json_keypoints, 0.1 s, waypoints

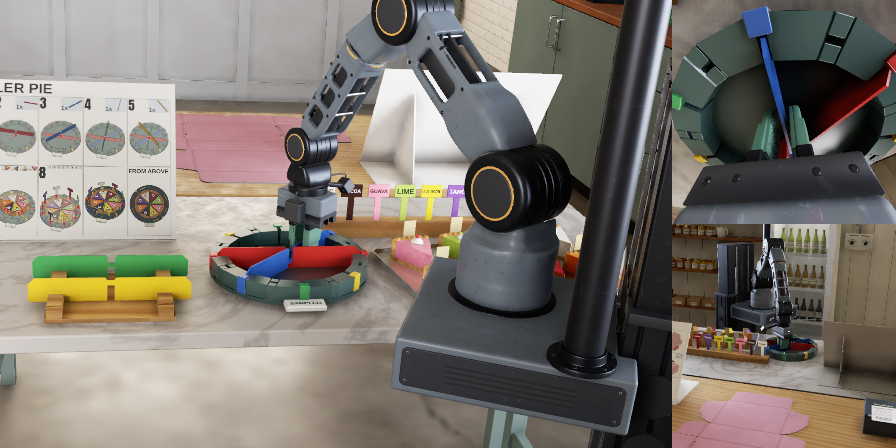R 432 -251 40, 0 0 -100, -95 30 0, 16. Base. Camera 0 1353 721, 21 -91 -36, -96 -26 8
{"arm": {"points": [432.3, -251.0, 160.5, 449.5, -256.2, 40.5, 415.1, -245.2, 40.5]}, "base": [0.0, 0.0, 0.000]}

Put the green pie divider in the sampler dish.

{"arm": {"points": [432.6, -250.6, 162.4, 449.5, -256.4, 42.4, 415.1, -245.0, 42.4]}}
